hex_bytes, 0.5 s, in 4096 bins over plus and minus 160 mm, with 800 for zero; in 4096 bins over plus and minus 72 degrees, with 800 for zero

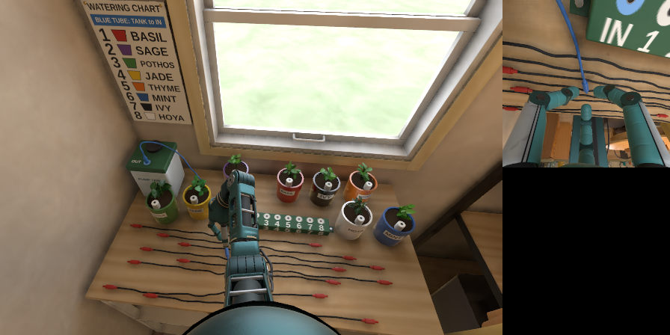R -85 778 368, 4 93 -38, 91 -19 -37, 27, tips 0 -22 152, 19 11 153, -19 11 152. Base. Head 6 48. Camera 838, 0 75 66, 100 0 0

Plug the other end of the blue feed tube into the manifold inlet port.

7DE7FC8EB7E48107B2D03800800800800800800800800800800800800800800
